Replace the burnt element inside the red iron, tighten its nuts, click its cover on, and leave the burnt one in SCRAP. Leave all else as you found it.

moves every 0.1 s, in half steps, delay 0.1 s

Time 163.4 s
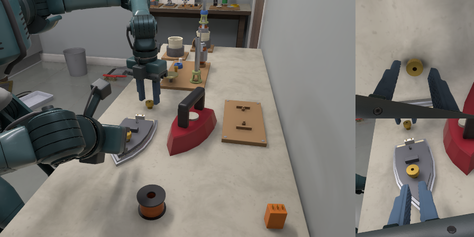C531 R468583369514557581599500484013e391558296 L480596432501600500587499450042e462529504

L500506500500500500500
L500500500
L500500500500500500460
L500498500500500500460
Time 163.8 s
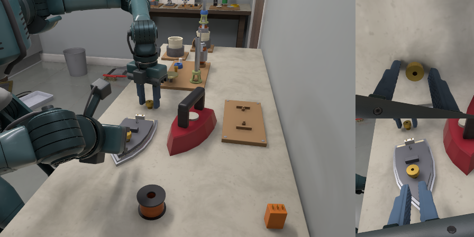C531 R468583369514557581599500484013e391558296 L480599432501600500587500451042e462530504

L500498500500500500463
hold
hold
hold
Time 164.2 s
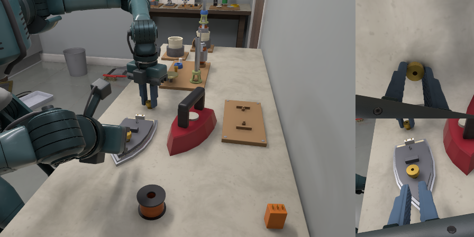C531 R468583369514557581599500484013e391558296 L480598432500600500587500451024e462530504

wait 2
L501484498
L499464494e501476496
L494452475
L486450452
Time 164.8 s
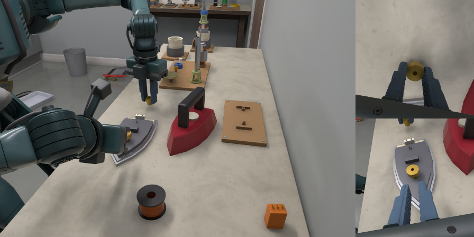C531 R468583369514557581599500484013e391558296 L480593431501600500587499451024e462528503

L483458429
L482470415500498500500
L480482411
L482490418500498500500
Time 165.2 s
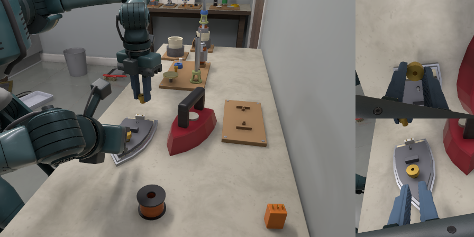C531 R468583369514557581599500484013e391558296 L476585415500600500587500451024e465524491

L485496433
L488500450
L492500474
hold
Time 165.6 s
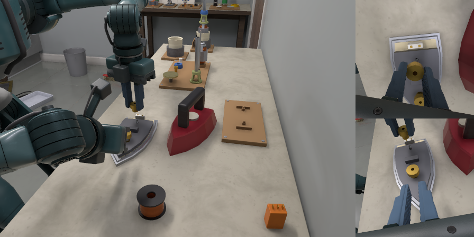C531 R468583369514557581599500484013e391558296 L473585402500600500588500452024e467523477

hold
hold
L503512500
L506524499
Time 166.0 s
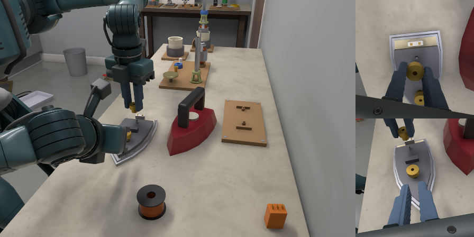C531 R468583369514557581599500484013e391558296 L473585402500600500588500452024e467523476

L506528499
L503522500
L500520500
L500518500
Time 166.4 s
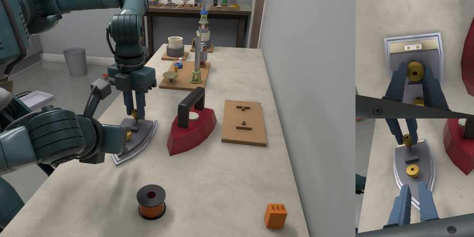C531 R468583369514557581599500484013e391558296 L474590402500600500588500452024e467526476

L500512500
hold
hold
L500502500500516500500
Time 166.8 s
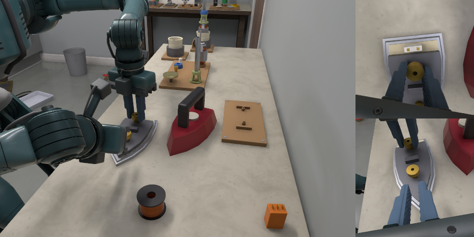C531 R468583369514557581599500484013e391558296 L474592402500600500588500452024e467527476

L500502500500538500500
L500502500500570500500
L500502500502596501500
L501502498502610501500
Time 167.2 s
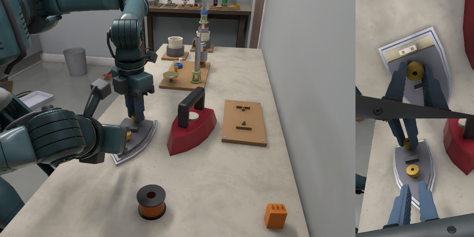C531 R468583369514557581599500484013e391558296 L474592402500600500564500423024e467527476

L501502498502612501500
L501502498500612500500
L501502498500612500500
L501502498500612500500
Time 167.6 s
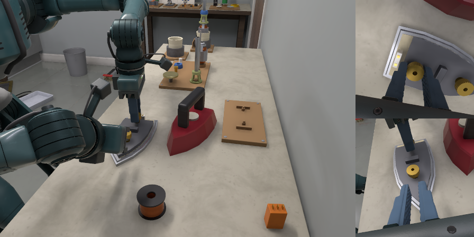C531 R468583369514557581599500484013e391558296 L474592402500600500487500401023e467528476

L502502497501612498500e500494497
L501502496501612498500
L501502496503612500500
L500502497503612500500
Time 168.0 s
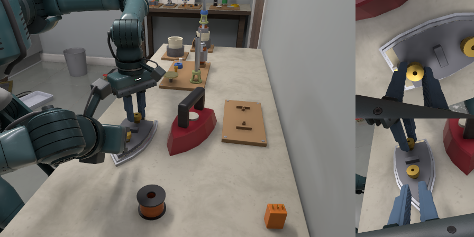C531 R468583369514557581599500484013e391558296 L474592402500600499418500442023e467528476

L500502497502612501500
L500502497500612500500
L498502496500612500500
L497502498500612500500
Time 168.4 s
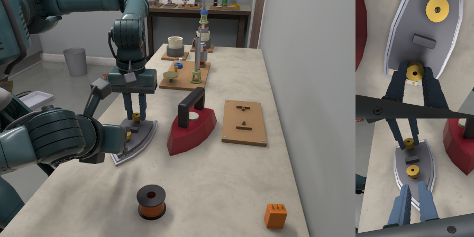C531 R468583369514557581599500484013e391558296 L475592402500600500402500521023e467528476

L497502498500614500500
L497502498502614501500
L497502498503612500500
L496502499502612501500
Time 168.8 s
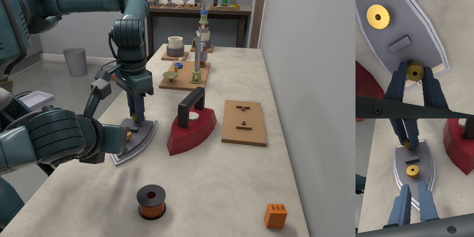C531 R468583369514557581599500484013e391558296 L475592402500600500450500586023e467529476

L496502499502612501500
L496502499502612501500
L496502499502614501500
L494500501503614502500
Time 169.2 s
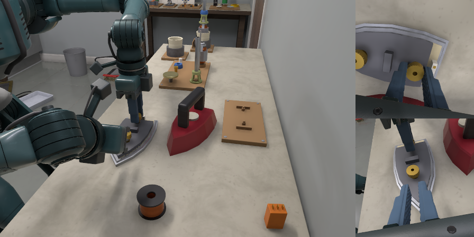C531 R468583369514557581599500484013e391558296 L475592402500600499529500596023e467529476

L496500502504612501500
L497500500503612500500
L499500502503604500500
L499500502503566500500
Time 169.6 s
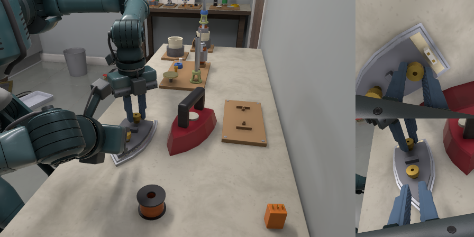C531 R468583369514557581599500484013e391558296 L474592402500600499590500543023e467530476

hold
L499500502501504498500
hold
hold
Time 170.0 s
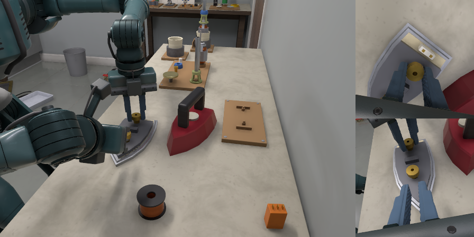C531 R468583369514557581599500484013e391558296 L474592402500600499597500524023e467530476

L500500503501500498511
hold
hold
L500500500
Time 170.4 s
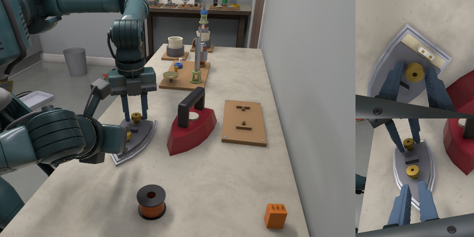C531 R468583369514557581599500484013e391558296 L474592402500600500597500524034e467530476

L500500500500492500500
L501500498500456500500e500492497
L501500498500418500500
L500500500499398502500
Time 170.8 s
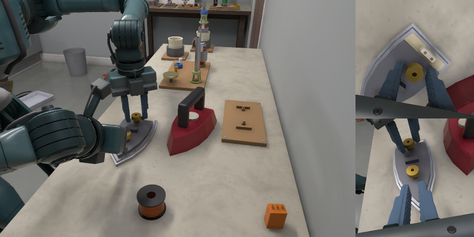C531 R468583369514557581599500484013e391558296 L474593402500600500589500545034e467529476

L500500500497394500500
L500500500498394499500
L498500499498396499500
L498500499499396502500
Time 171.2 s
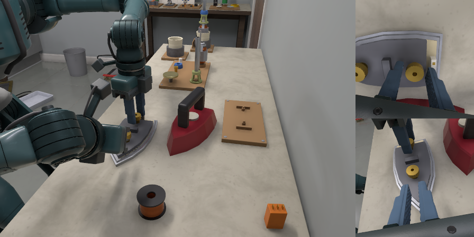C531 R468583369514557581599500484013e391558296 L474593402500600500532500595034e467529476

L500500500499394502500
L500500500500394500500e500494497
Re500494497 L500500500498394499500
L500500500498394499500
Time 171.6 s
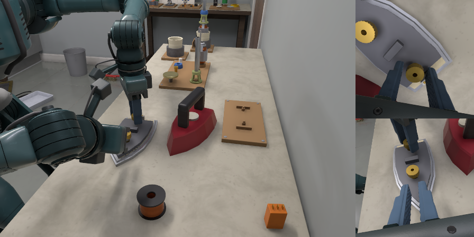C531 R468583369513557581599500484013e391558296 L474593402499600500456499590034e467529476

L502500501498396499500
L500500500498396499500
L500500500497394500500
L500500500497394500500
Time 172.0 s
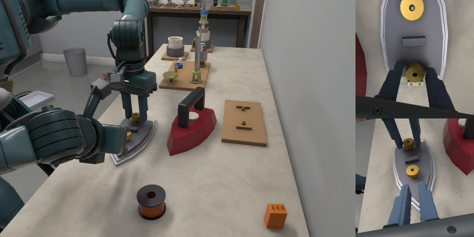C531 R468583369514557581599500484013e391557295 L474592402500600500406500534034e467529476

L500500500500396500500
L500500500500396500500
L500500500498394499500
L500500500497394500500e500494500
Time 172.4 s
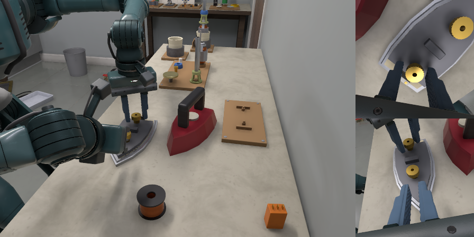C531 R468583369514557581599500484013e391557295 L474593402500600500409500458034e467529476

L500500500497396500500
L500500500500394500500
L500500500500394500500
L500500500500396500500
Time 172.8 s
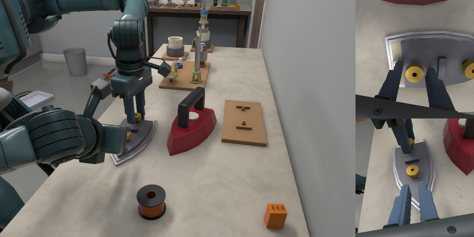C531 R468583369514557581599500484013e391557295 L474593402500600500466500406034e467528476

L500500500498396499500
L500500500498394499500
L500500500499394502500e500496500
L500500500499394502500
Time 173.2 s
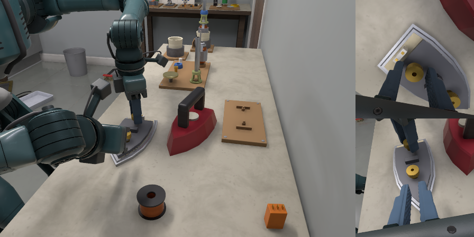C531 R468583369514557581599500484013e391557295 L474592402500600500541500409034e467528476

L500502500498396499500
L500502500498396499500
L500500500500402500500
L500498500500438500500
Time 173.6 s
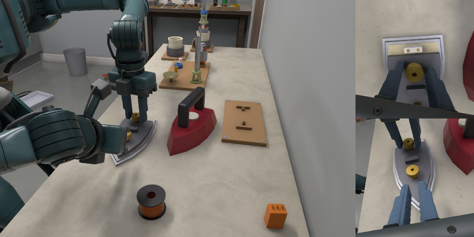C531 R468583369513557581599500484013e391556295 L474593402500600500593500464034e467528476

L500500500500476500500
hold
L500500500
L500500500500502500466
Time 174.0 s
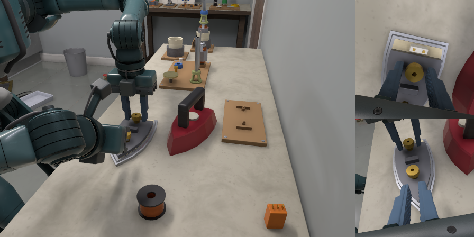C531 R468583369514557581599500484013e391556295 L474593402500600500598500482034e467528476

hold
hold
L500500500
L500500500500502500500
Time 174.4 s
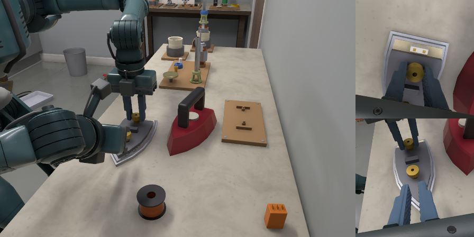C531 R468583369514557581599500484013e391556295 L474593402500600500598500482024e467528476

L500500500500516500500
L500500500500536500500
L500502500500568500500
L500502500500594500500
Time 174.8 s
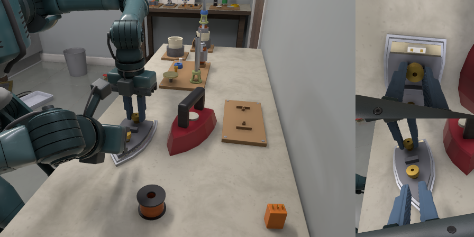C531 R468583369514557581599500484013e391556295 L474593402500600500593500463024e467528476

L500502500502606501500
L500500500503610500500
L500500500503610500500
L500500500502610501500
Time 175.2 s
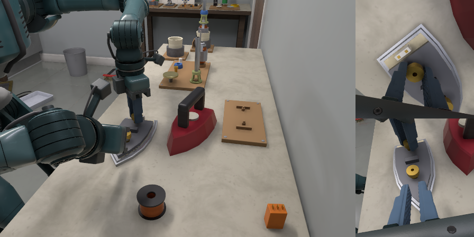C531 R468583369514557581599500484013e391556295 L474593402500600500540500408024e467528476

L500500500502610501500
L500500500502610501500
L500500500503610500500
L500500500501610498500
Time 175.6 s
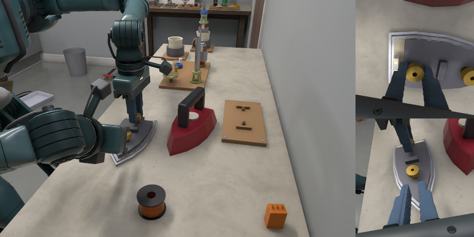C531 R468583369514557581599500484013e391556295 L474593402500600499461499408024e467529476

L501500498501610498500
L501500498503610500500
L501500498503612500500
L500500500501612498500
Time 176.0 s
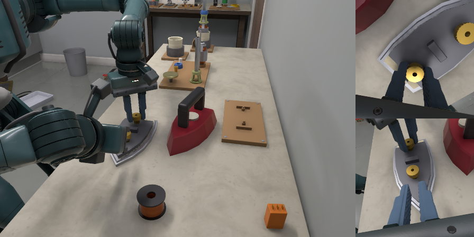C531 R468583369514557581599500484013e391556295 L474593402499600500406499465024e467529476

L500500500501610498500
L500500500501610498500
L500500500501610498500
L500500500503610500500
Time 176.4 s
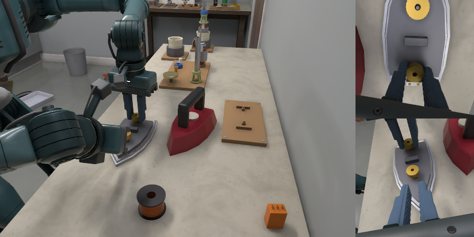C531 R468583369514557581599500484013e391556295 L474593402500600500411500545024e467529476

L500500500503610500500
L498500499502610501500
L498500499502610501500
L500500500502610501500
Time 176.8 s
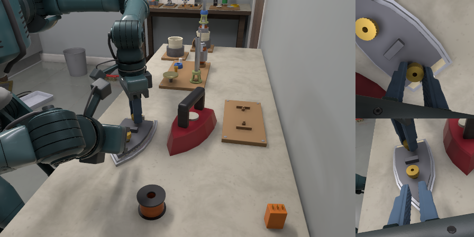C531 R468583369514557581599500484013e391556295 L474593402500600500471500596024e467530476

L500500500502612501500
L500500500503610500500
L500500500503610500500
L500500500503610500500
